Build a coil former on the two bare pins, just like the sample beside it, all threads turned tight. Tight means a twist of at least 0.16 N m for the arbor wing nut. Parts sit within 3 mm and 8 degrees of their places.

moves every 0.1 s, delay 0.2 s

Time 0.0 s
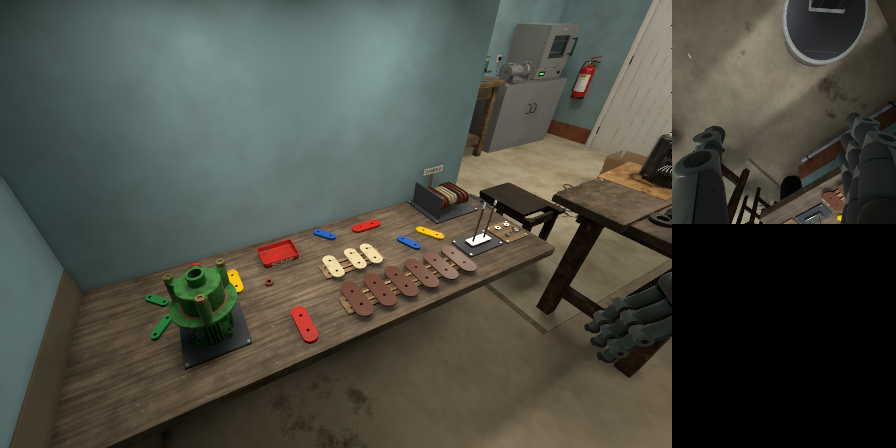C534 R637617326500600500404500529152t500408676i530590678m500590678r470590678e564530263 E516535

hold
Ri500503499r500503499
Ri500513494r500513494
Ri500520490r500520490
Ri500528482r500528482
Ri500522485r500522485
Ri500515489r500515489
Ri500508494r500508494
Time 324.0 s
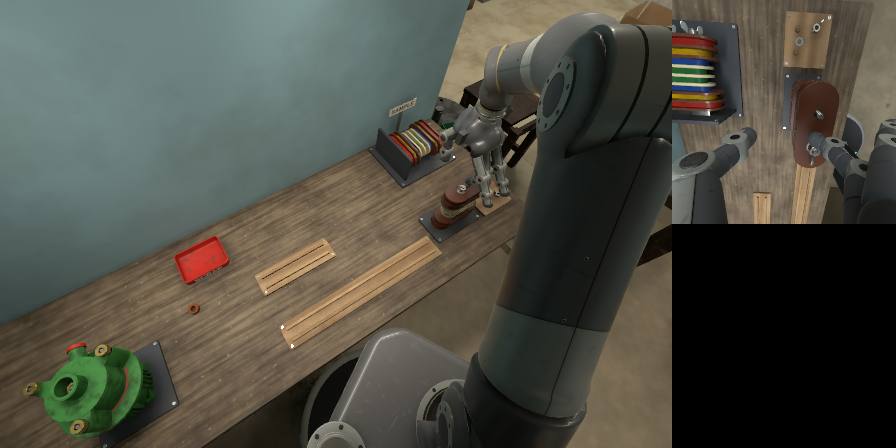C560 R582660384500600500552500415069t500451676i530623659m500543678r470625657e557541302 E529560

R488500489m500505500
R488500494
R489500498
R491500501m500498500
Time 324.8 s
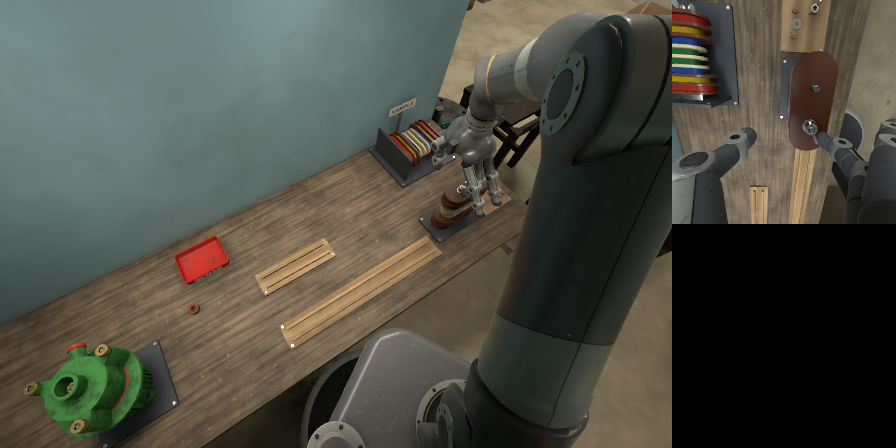C560 R575660379500600500553500415081t500451676i530623659m500555678r470625657e554538298 E529560

R491500506m500483499
R493499504m500479499
Rm500475499
Rm500472499
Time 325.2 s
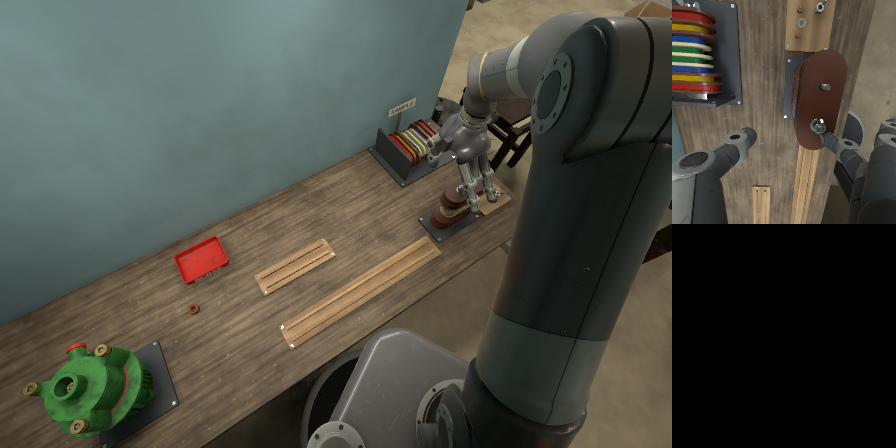C560 R573660381500600500553500415088t500451676i530623659m500562678r470625657e553539300 E529560

Rm500469498
Rm500467497
Rm500465497
Rm500464496
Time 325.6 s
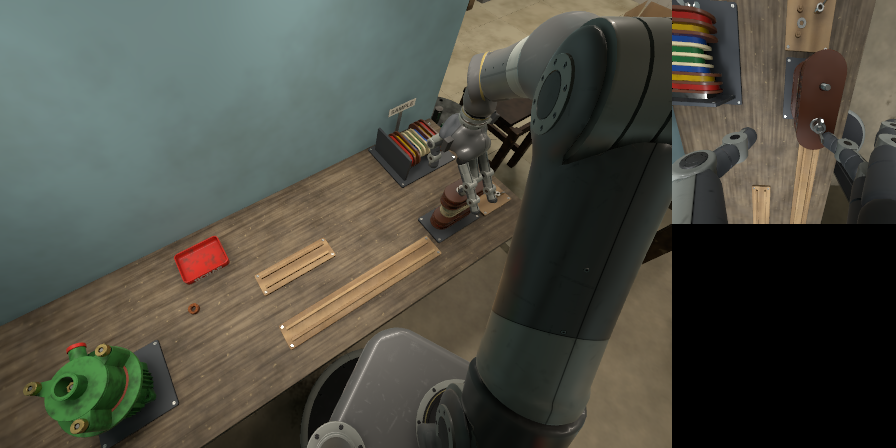C560 R573660381500600500553500415087t500451676i530623659m500561678r470625657e553539300 E529560

Rm500462495
Rm500461494
Rm500460493
Rm500459493
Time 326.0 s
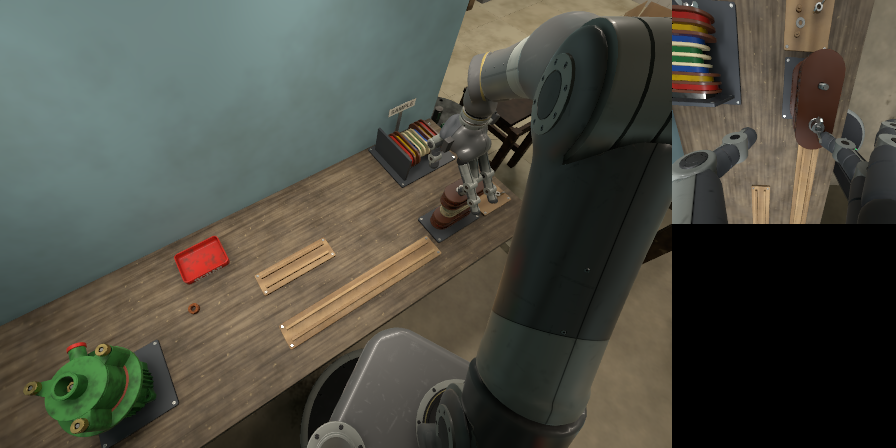C560 R573660380500600499553499415083t500451676i530623659m500558678r470625657e553539300 E529560

Rm500458492
Rm500457492
Rm500456491
Rm500456490
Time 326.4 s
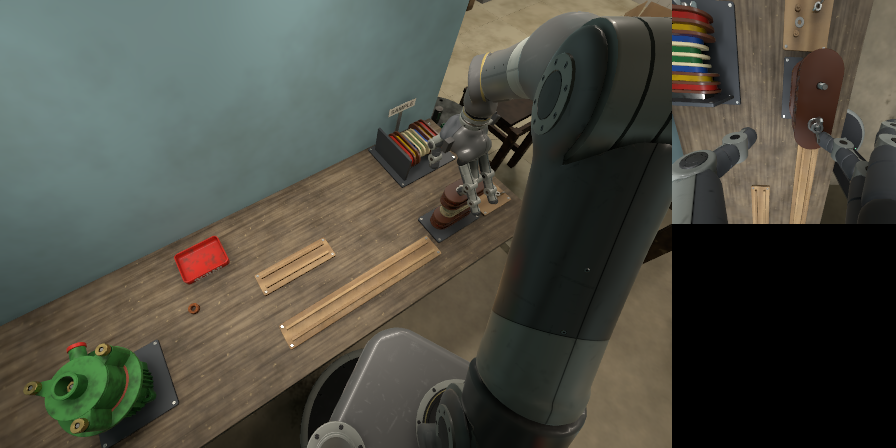C560 R573660380500600499552499415080t500451676i530623659m500555678r470625657e552538300 E529560

Rm500455490
Rm500455489
R493499506t500505493i500502498m500483498
R498498499t500510488m500496500
R505494494t500512483m500499500
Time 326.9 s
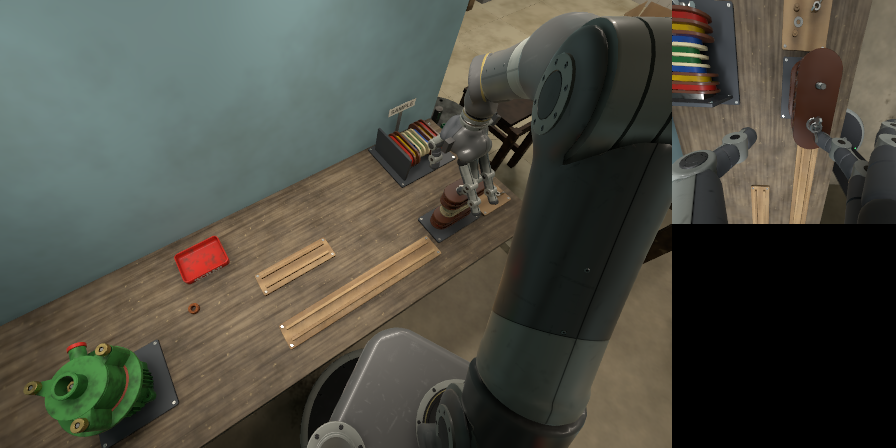C560 R573660380500600499552499415078t500451676i530623659m500552678r470625657e552538300 E529560

R514482494t500511487m500501500
R526475501t500508491
R540484515
R549498526t500502498
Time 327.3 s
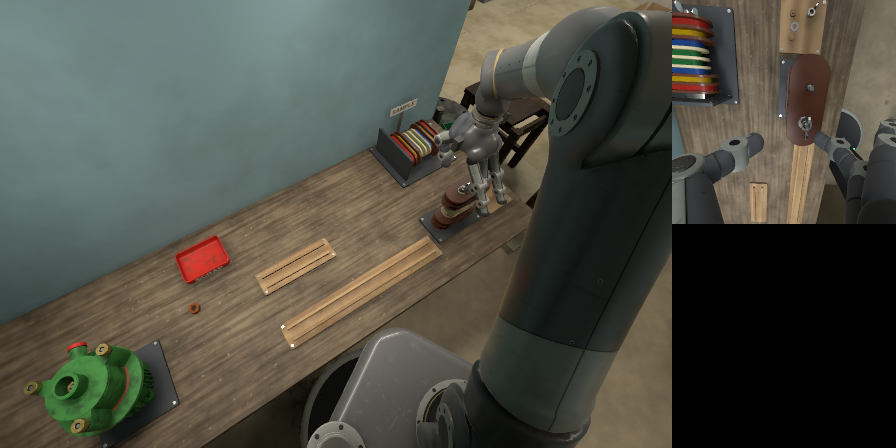C560 R578655378500600500552500415064t500464661i530622659m500551678r470625657e554536296 E529560

R552509529
R547518526t500500501
R537533520
R528547517t500497508i500502498m500492500r500498501
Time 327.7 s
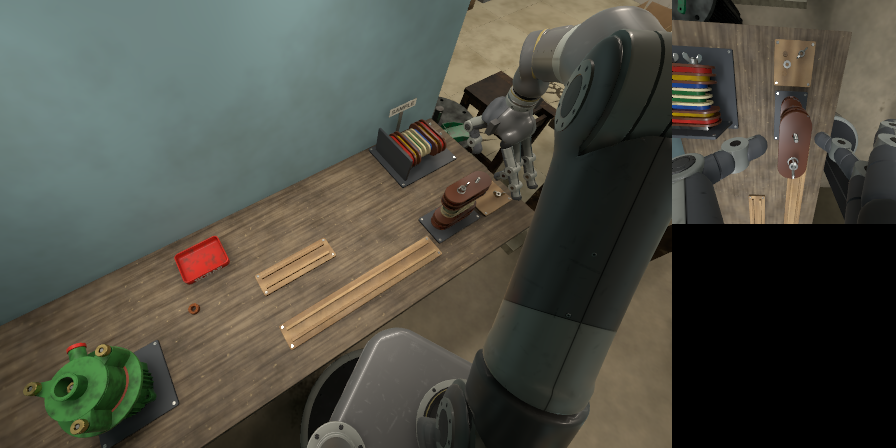C560 R599655388500600499552500415061t500468657i530622659m500553678r470625657e562543304 E529560

R523554515t500490509i500503497m500499500r500500501e520535522
R521554512t500496502m500492495
R519549510t500505495m500488485
R516543509m500487484
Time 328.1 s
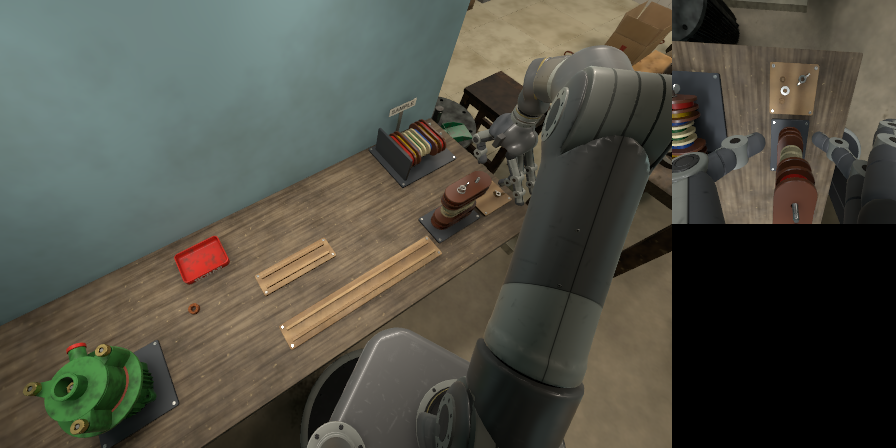C560 R611675395499600499552499415063t500463664i530621660m500549678r470624657e572559315 E529560

R512536508m500488487
R510528506t500502498m500489494
R507519504m500489498
R504512502t500492507m500494499
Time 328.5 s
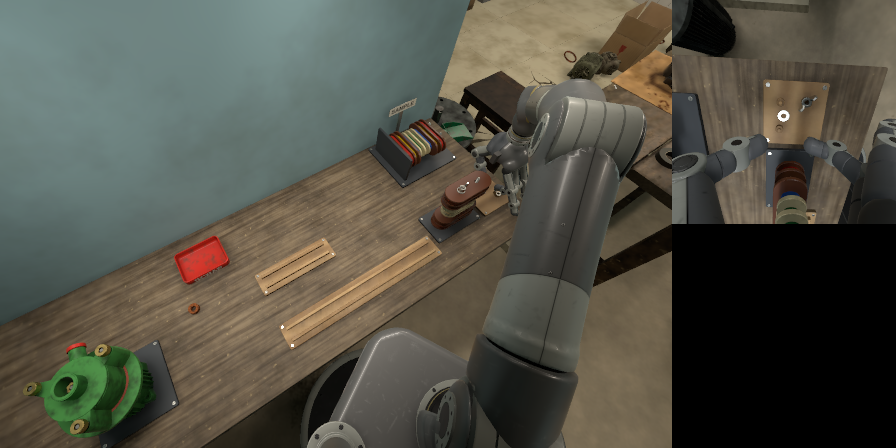C560 R618693399499600499552500415041t500469658i530621660m500534662r470624657e578574323 E529560

R502505501t500487511m500494500
Rt500500505i500502498m500489497r500499501
Rt500499496i500503497m500499500r500501500
R499500500t500510493m500499500
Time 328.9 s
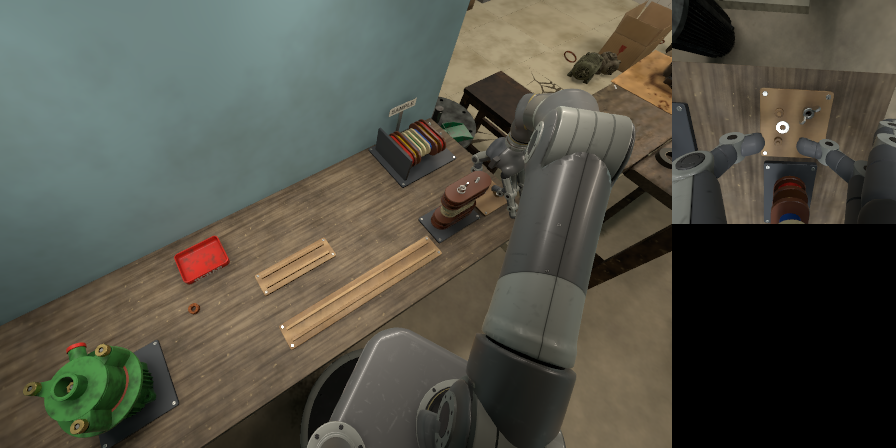C560 R620698400500600500552500415039t500462664i530621660m500524660r470624657e580579324 E529560

Rt500510495
hold
hold
Rt500502499m500499500
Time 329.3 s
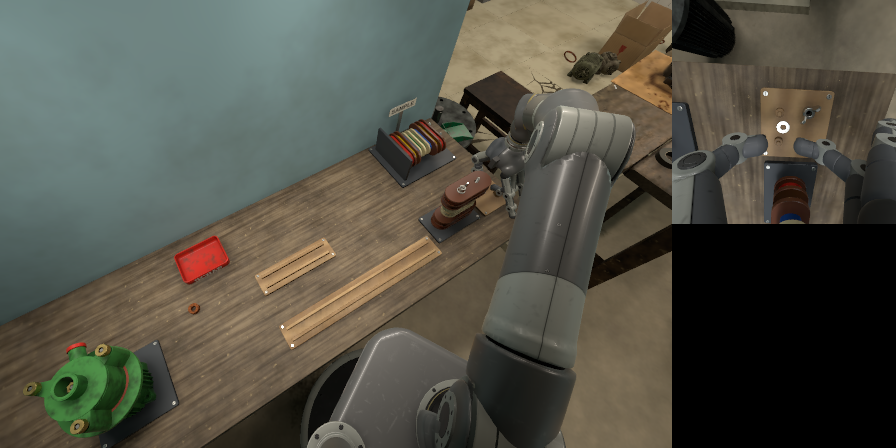C560 R620698400500600500552500415028t500470659i530620661m500522660r470624658e580579324 E529560

R500502500t500500499m500501500
R501509500t500502498m500496498r500500499
R501516500t500506497i500501499m500489495r500497502
R501518500t500501500i500504496m500499500r500501499
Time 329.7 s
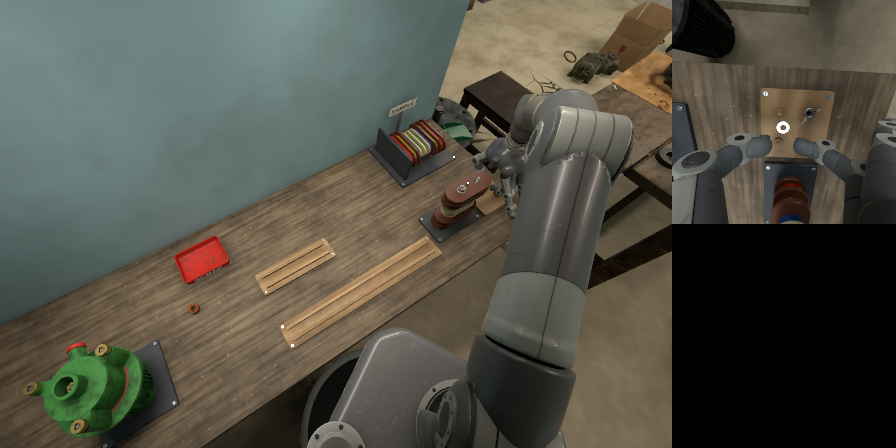C560 R620698400500600500552500415025t500473658i530620661m500522660r470624658e580579324 E529560

R500517500t500501501i500505496m500504502r500503497
R500514499i500503497m500507503r500506494
R500509500i500503497
R500504500i500505496r500503497
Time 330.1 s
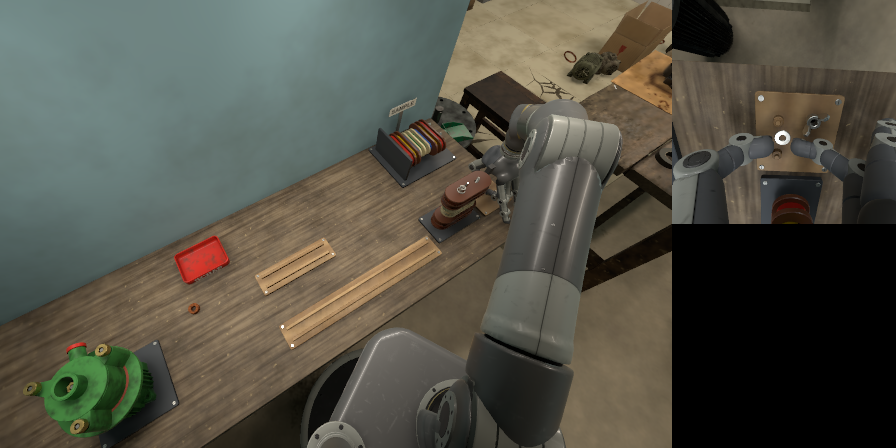C560 R620706400500600500552500415020t500476657i530620661m500520659r470620661e581584326 E529560

Ri500505496r500503497
Rr500503497
Ri500504496r500503497
Rt500505501i500502498m500496501r500507494
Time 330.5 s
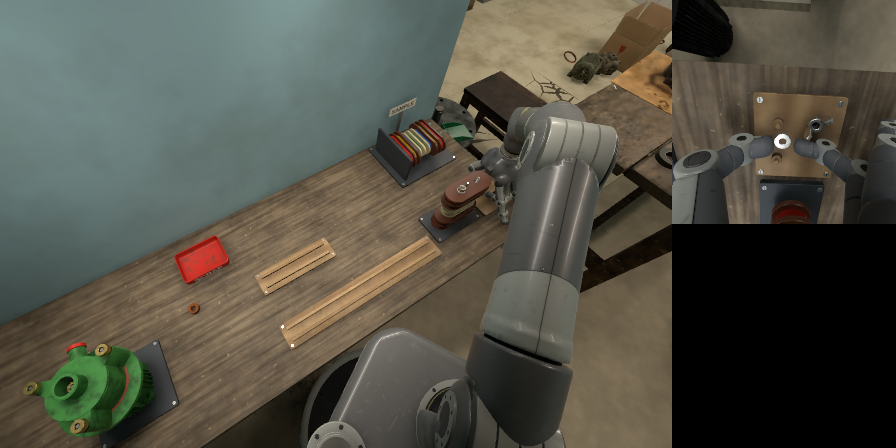C560 R620707400500600500552500415022t500476657i530622659m500522659r470618663e581585326 E529560

hold
R500502499
Rt500504500m500495500
Rt500503500m500495500
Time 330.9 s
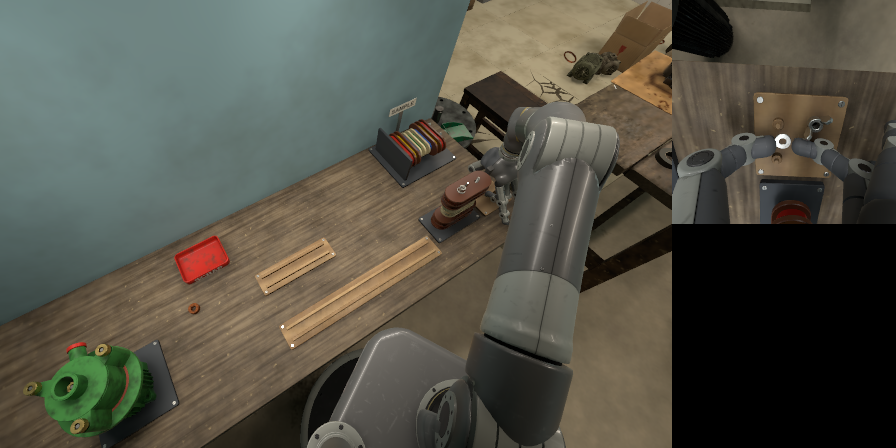C560 R620707400500600500552500415016t500479658i530625657m500519660r470622660e581585326 E529560

Rt500503500m500495500
Rt500499499i500499501m500498499
Rt500501498i500494505m500495497r500497502
Ri500493506r500493506
Rt500503499i500493506m500495498r500492507
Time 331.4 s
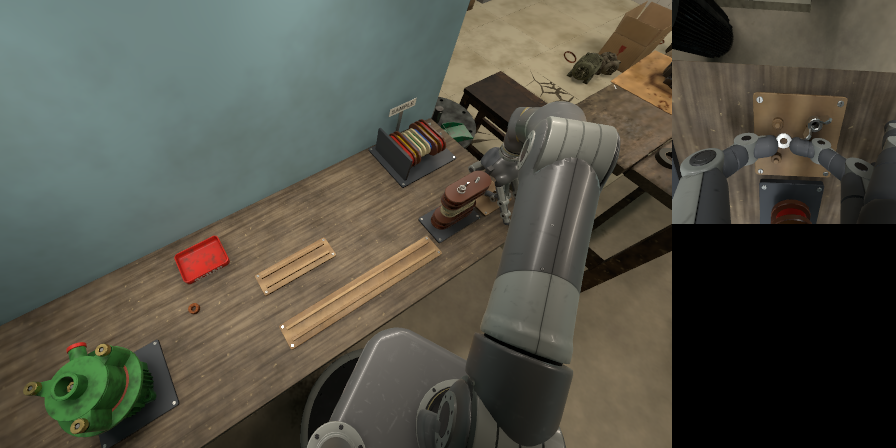C560 R620707400500600500552500415013t500481658i530625657m500517661r470624658e581585326 E529560

Ri500492506r500494505
Ri500492506r500496503
Ri500492506r500496503
Ri500492505
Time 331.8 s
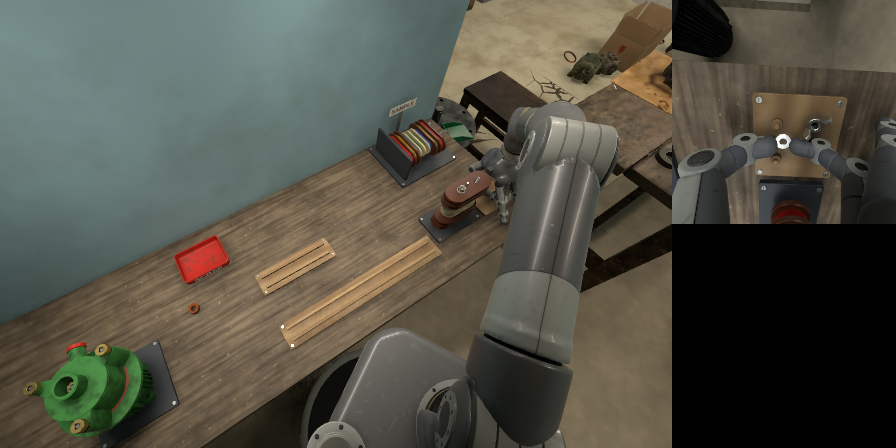C560 R620707400500600500552500415013t500480657i530617663m500516660r470615665e581585326 E529560

R499501500
hold
R500500500i500494503
R500499500i500493504
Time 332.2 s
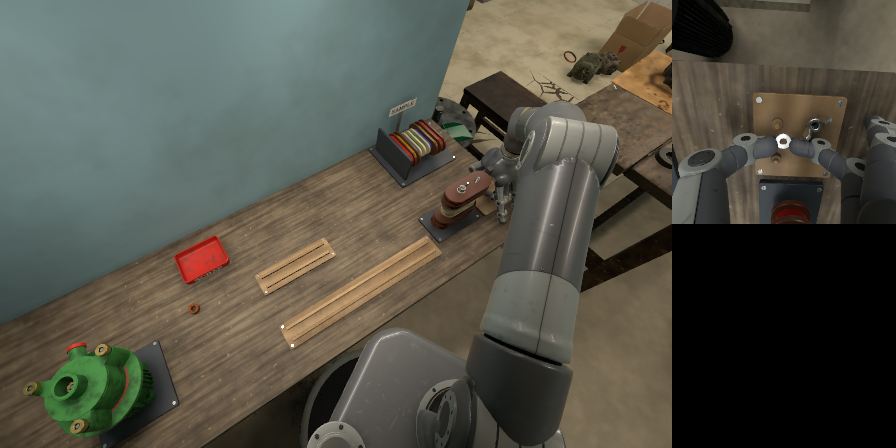C560 R620707400500600500552500415013t500480658i530609669m500516660r470612668e581585326 E529560

R500498500
R499495500i500494503
R500490500
R499483499
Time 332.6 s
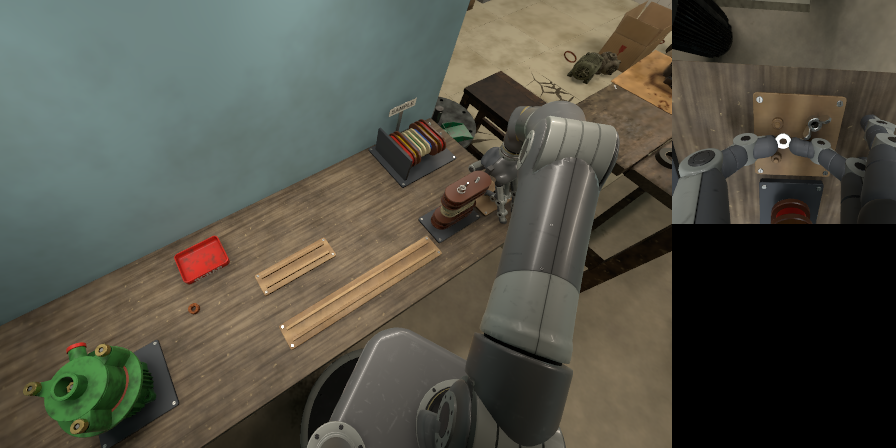C560 R620707400500600500552500415013t500480658i530605671m500516660r470612668e581585326 E529560

R497471496500497500500
R494460494500494500500
R490450492500491500500e495462483
R488444490500489500500
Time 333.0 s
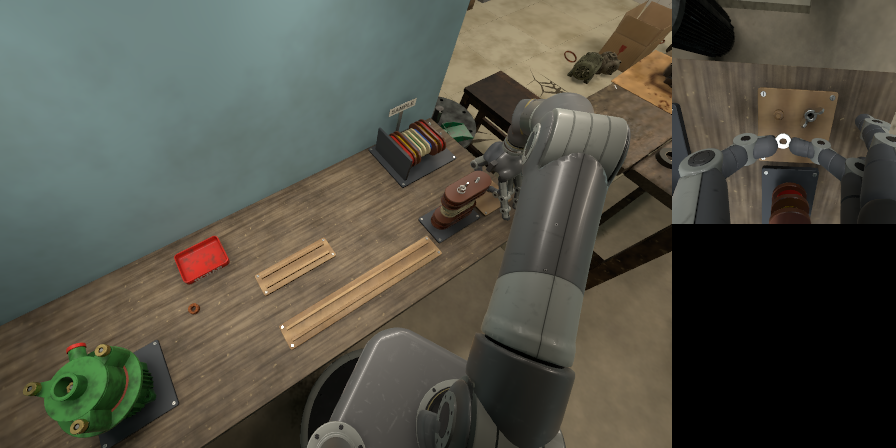C560 R619699399500600500554500416013t500480658i530600673m500516660r470612668e580579324 E529560

R487441489500488500500
R485441488499488501500
R483443486499485501500
R480451483499481500500
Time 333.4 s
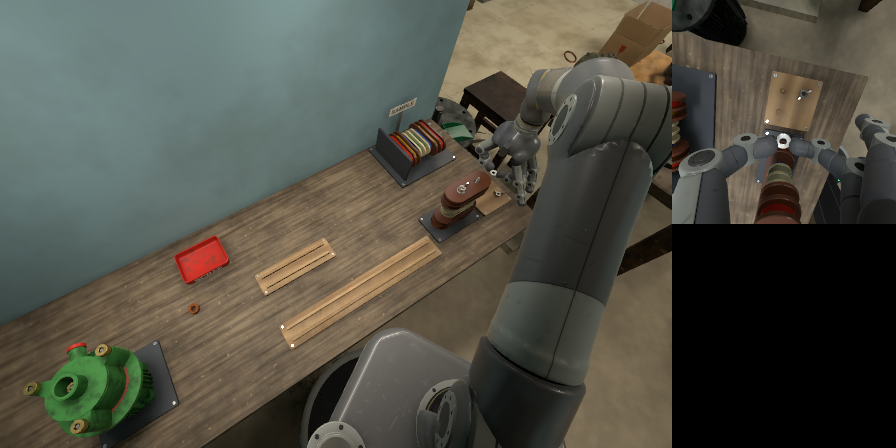C560 R615675395501600501567501425013t500480658i530600673m500516660r470612668e576560315 E529560

R474472478499477500500
R471491477499475500500
R475500479499477500500
R481500483499482501500
